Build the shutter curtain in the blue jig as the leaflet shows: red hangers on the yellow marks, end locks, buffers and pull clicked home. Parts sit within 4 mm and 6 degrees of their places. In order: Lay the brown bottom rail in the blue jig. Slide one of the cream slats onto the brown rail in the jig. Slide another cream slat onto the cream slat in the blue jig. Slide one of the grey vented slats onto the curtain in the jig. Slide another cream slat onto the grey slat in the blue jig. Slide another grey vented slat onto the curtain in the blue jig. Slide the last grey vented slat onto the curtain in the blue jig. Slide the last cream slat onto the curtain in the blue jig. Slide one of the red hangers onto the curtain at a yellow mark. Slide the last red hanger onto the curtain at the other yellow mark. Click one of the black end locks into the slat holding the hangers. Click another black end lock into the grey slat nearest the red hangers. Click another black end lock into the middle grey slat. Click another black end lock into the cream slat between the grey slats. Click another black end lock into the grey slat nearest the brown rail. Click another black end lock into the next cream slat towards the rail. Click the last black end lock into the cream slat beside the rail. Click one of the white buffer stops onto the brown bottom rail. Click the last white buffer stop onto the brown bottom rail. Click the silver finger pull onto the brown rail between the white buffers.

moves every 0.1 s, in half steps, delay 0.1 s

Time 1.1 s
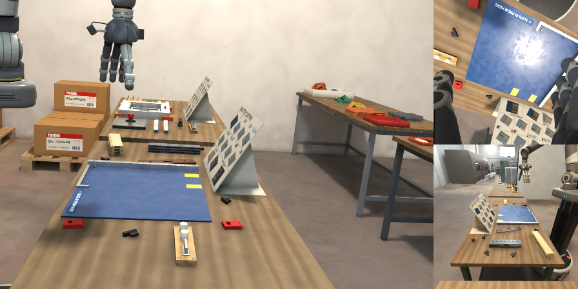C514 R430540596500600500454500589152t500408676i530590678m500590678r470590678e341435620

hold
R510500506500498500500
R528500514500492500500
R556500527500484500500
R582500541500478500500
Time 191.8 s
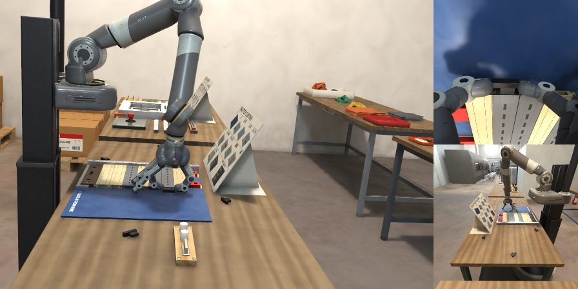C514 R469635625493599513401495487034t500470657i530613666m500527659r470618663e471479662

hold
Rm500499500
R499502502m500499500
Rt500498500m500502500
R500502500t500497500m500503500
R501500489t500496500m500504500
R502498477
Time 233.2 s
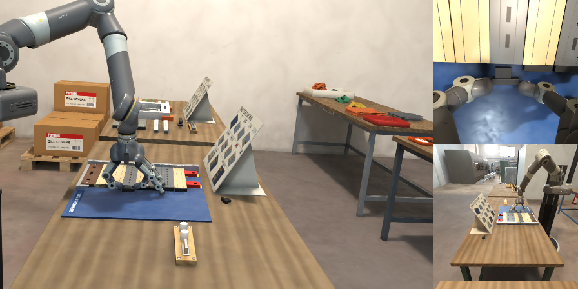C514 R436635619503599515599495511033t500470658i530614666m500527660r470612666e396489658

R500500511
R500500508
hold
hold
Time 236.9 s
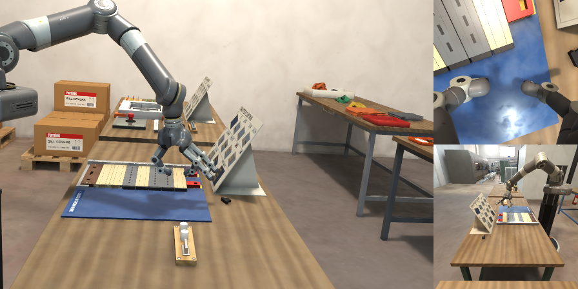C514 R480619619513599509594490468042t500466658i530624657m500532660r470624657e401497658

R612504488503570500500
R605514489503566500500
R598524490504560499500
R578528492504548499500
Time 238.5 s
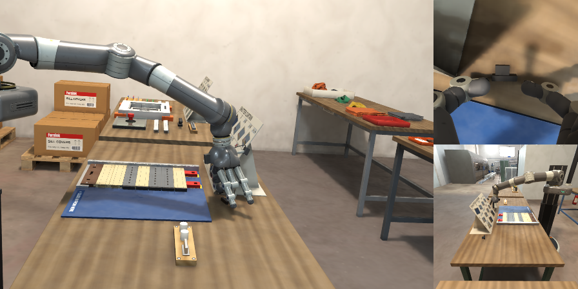C514 R518633615515599501542495409042t500466658i530624657m500532660r470624657e419531643

R499510501
R500504500
hold
hold
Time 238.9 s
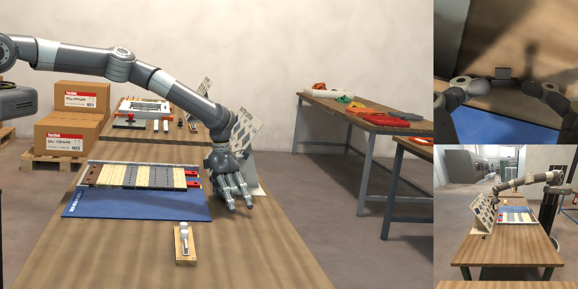C514 R518636616515599501542495409042t500466658i530624657m500532660r470624657e419534643

Rt500505500m500496500
Rt500511500m500489500
Rt500502499i500498502m500498499r500498502
Rt500499500i500501500m500499500r500501500
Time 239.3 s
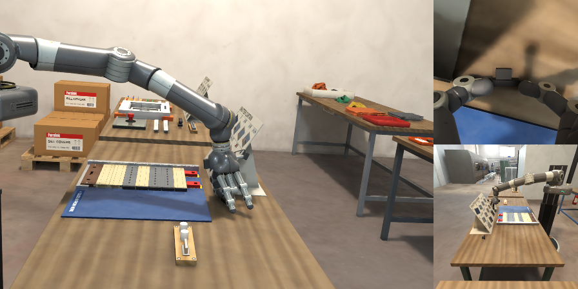C514 R518636616515599501542495409034t500471659i530624657m500528661r470624657e419534643

Rt500499499i500498502m500497499r500498502
Ri500494505r500494505
Rt500501499i500493506r500493506
Rt500502499i500493505r500493506
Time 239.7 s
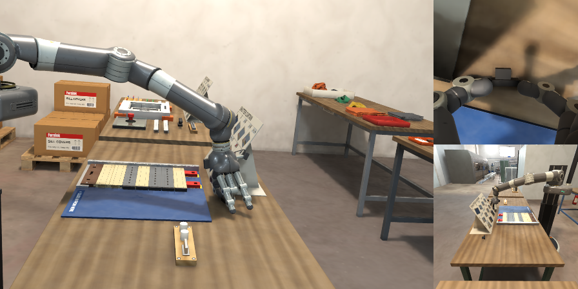C514 R518636616515599501542495409034t500470658i530621660m500527660r470621660e419534643

Ri500495504r500495504
Rt500502500i500496503
hold
Rr500499501
hold
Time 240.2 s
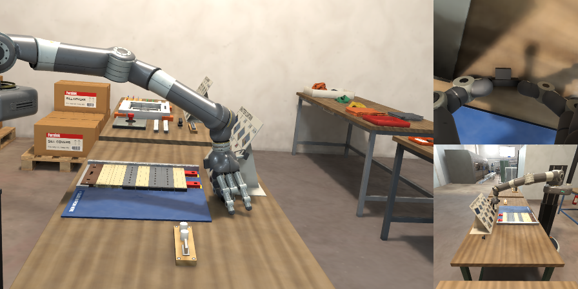C514 R518636616515599501542495409033t500470658i530614666m500527660r470615665e419533643

hold
R500498500r500501499
R500488500
R496472498
R480456499500494500500m500497499r500499500
R462446500500484500500
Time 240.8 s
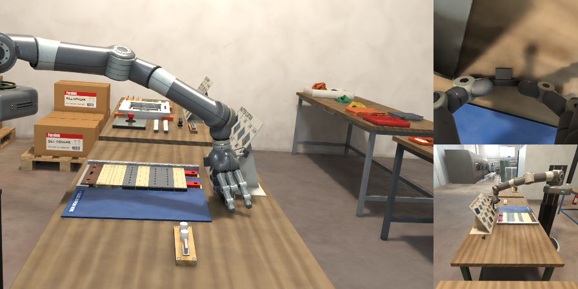C514 R517633615515599501542495409033t500470658i530614666m500527660r470615665e419531644

R434444500500474500500
R408448499500464503500e458420545
R390464500500458503500e451422544
R383480498499456501500
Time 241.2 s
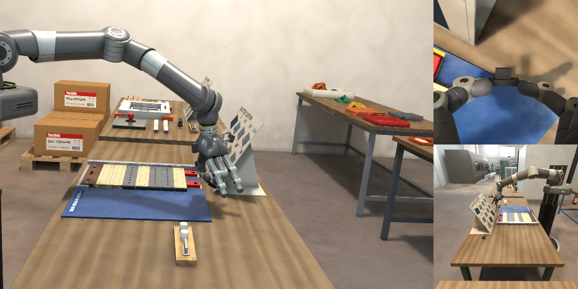C514 R503621615515599504558495419033t500470658i530614666m500527660r470613665e411515653

R380492498499454501500
R380498498498452504500
R380500498498452504500e463438507
R380500498500454503500e463444505
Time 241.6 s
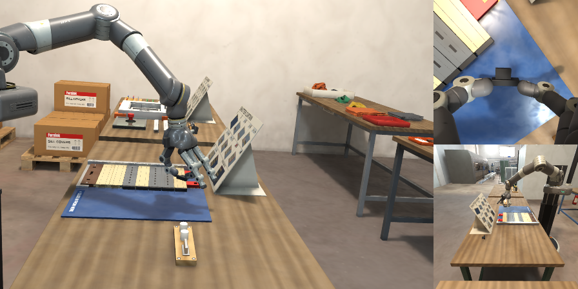C514 R477619615513599509583494444033t500470658i530614666m500527660r470613665e400498659

R380502498500454503500
R380504498500454503500
R381512497500454503500
R387524497498456504500e483478500
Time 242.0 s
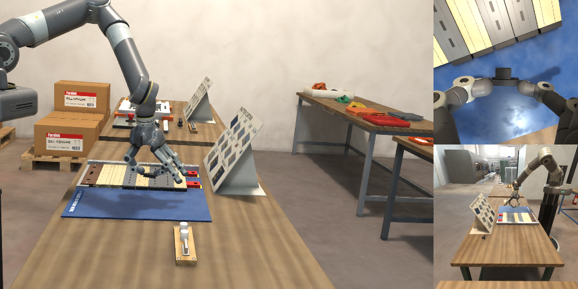C514 R450619615509599513597494477033t500470658i530614666m500527660r470613665e392485659

R402536499498462504500e493500507
R421544501500470503500e504516510
R450546503501482501500
R476546506500490500500
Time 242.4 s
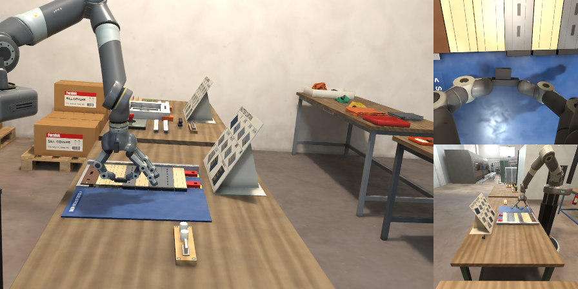C514 R428627615504599514600495507033t500470658i530614666m500527660r470613665e390483659

R490536512
R495522515
hold
R499502501
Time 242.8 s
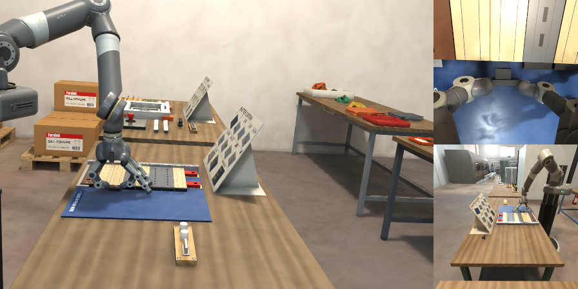C514 R424635617504599514599495512033t500470658i530614666m500527660r470613665e392490662

hold
hold
R501500507
R501500513
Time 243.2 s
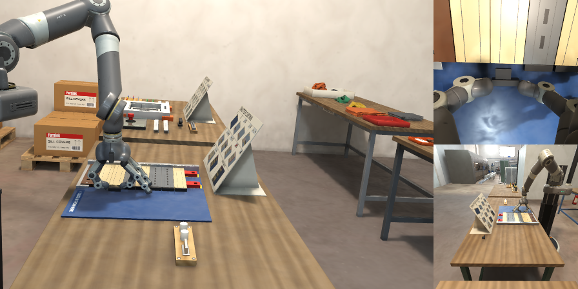C514 R424635618504599514599495511033t500470658i530614666m500527660r470613665e391490662

R500500514
R498500513
R500500508
hold
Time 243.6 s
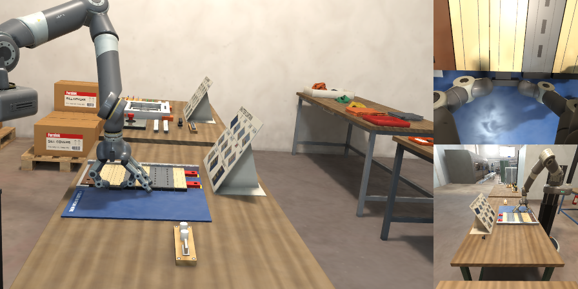C514 R424635621504599514599495511033t500470658i530614666m500527660r470613665e390489664

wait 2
Rt500501500m500498499
R500502500t500500499m500499500
Rt500498500m500502500
Rt500497500m500503500
R502500487t500495500m500505500
R504496475500498500500t500497500i500501499r500501499
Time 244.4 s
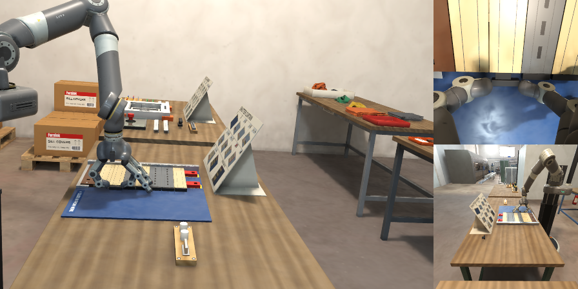C514 R424635621504599514599495511036t500469658i530614666m500528660r470613665e389489664

R509496478501490499500i500506496r500506496
R516498493502478493500i500508494r500508494
R524502508503464489500i500507494r500508494
R528502518503454486500i500504496r500505496
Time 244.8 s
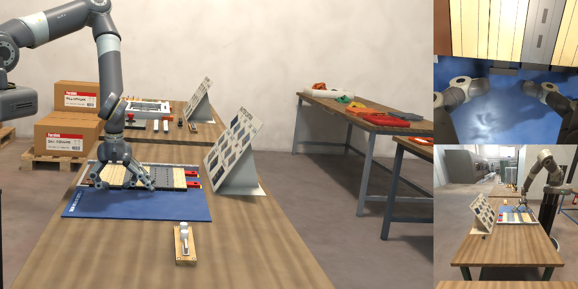C514 R426634617505599515598492520042t500466657i530620661m500532660r470619662e393489661

R522500518503464489500i500505496r500503497
R511500517503480494500r500502498
R502500520503492497500
R499500523501498499500
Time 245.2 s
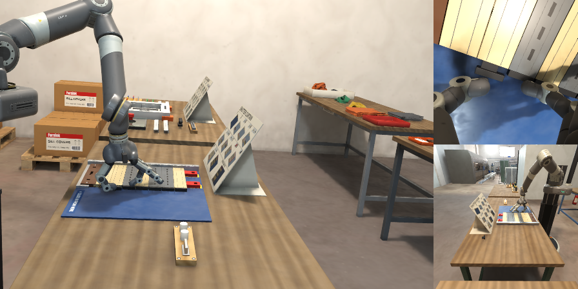C514 R431635621508598519588484545043t500466658i530623659m500532660r470623658e394490661

R499500520
R498500516
R498500513
hold
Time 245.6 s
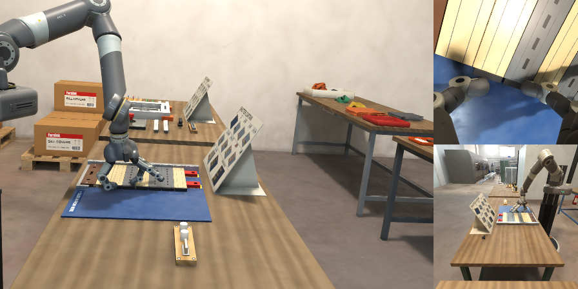C514 R431634624508598519587484546043t500465658i530625657m500532660r470624657e392490662

hold
R499494501t500507500m500495500
R500482492t500508500
R499462493500500500500t500507500m500495500
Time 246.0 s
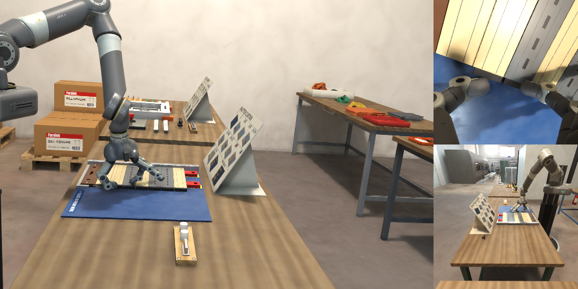C514 R431633624508598520587484546039t500467658i530625657m500530660r470624657e392489662

R494444503t500500499m500499500
R482442525499496501500t500500499i500497502m500498499r500497503
R472452549496492501500t500501500i500500499m500498500r500501500
R460470574493486501500t500500499i500499500m500498500r500499501
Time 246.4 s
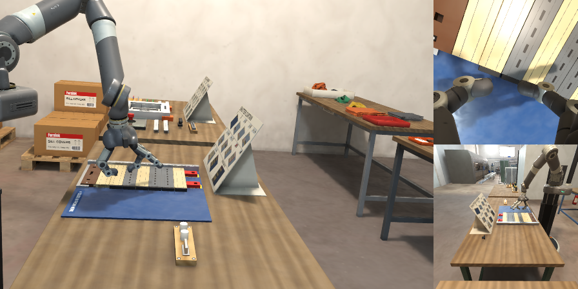C514 R428622627507598520586484548033t500470657i530623658m500526660r470624658e385478660

R452486592493482501500t500501500i500497503m500498500r500497503
R446498600494482503500i500501500m500499500r500500499
R448502596494482503500t500502500i500498502m500498499r500500499
R460502574496486501500t500502500i500502498m500501500r500504497
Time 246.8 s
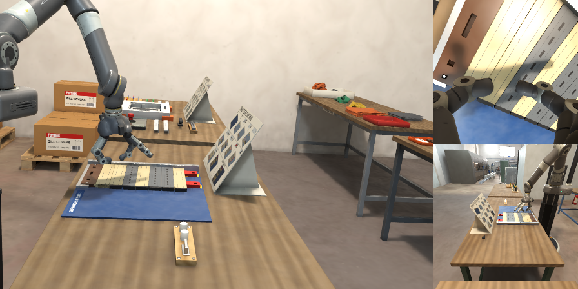C514 R418619647504599515579488560030t500471658i530623658m500524660r470621660e366472666

R473500550497490500500
R488500525m500501501e476504509
hold
hold
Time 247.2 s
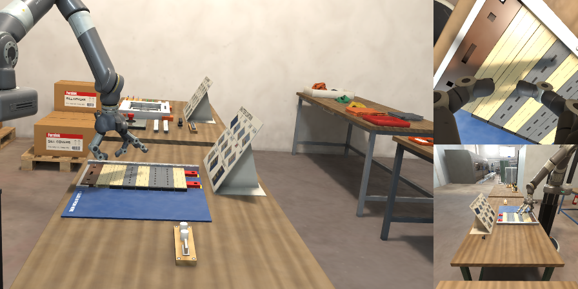C514 R413619657503599513575489565029t500473658i530624657m500525660r470625657e355472670

hold
hold
hold
B501500498
B504500492
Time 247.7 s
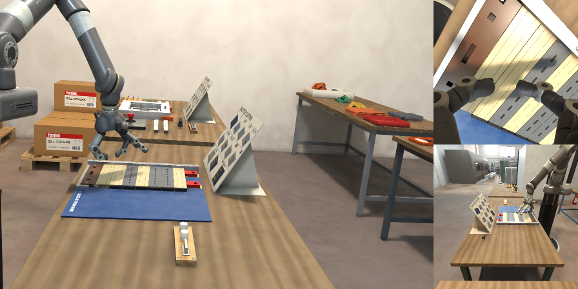C514 R413619656503599514575489565029t500473658i530624657m500525660r470625657e355472670

B508500482
B511500473
B515499464
B519499456
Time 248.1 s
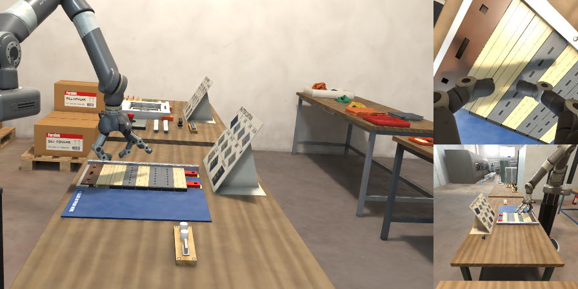C514 R417619655504599513579489561029t500473658i530624657m500525660r470625657e361472671

R501500499 B523499450
B526499443
B528498436
B530498431
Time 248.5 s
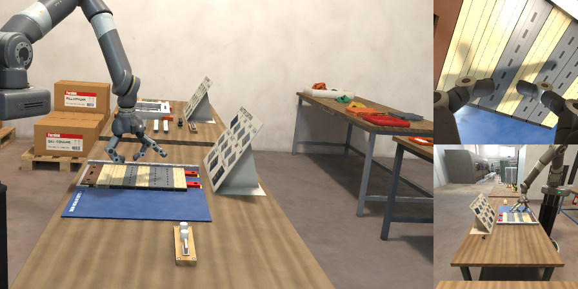C514 R432619650506599513587489548029t500473658i530624657m500525660r470625657e378472675

B532498428
B534498425
B535497422
B535497421
